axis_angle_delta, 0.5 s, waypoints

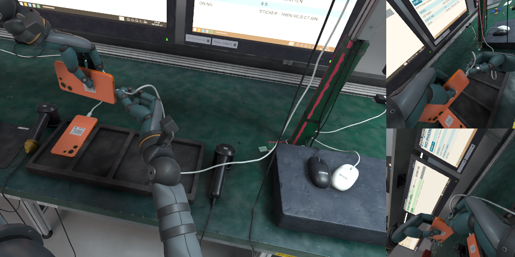R 466 83 1046, 5 98 20, 100 -4 -4, 0, tips 16 44 123, 16 58 126, 7 45 63, -10 43 56, -22 42 51. L 454 169 1052, 1 -19 -98, -96 27 -6, 3, tips 18 -46 123, 21 -67 127, 4 -61 126, -13 -58 122, -25 -50 107. Camera 70 -272 1409, 69 29 -66, 45 -89 8

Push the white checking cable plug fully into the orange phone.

right position: -0.1 0.9 -0.2; rotation: 0.74 0.43 -0.53 6.3; thumb: 0.6 3.9 -2.6; index: 1.0 -4.4 -2.9; middle: 0.0 0.0 0.0; ring: 0.0 0.0 0.0; little: 0.0 0.0 0.0
left position: 0.0 -0.2 0.1; rotation: -0.51 -0.23 -0.83 0.3; gripper: 0.0; thumb: -0.2 -1.4 -0.6; index: 0.0 0.8 -0.2; middle: 0.0 0.3 -0.2; ring: 0.0 0.0 0.0; little: 0.1 0.1 -0.1
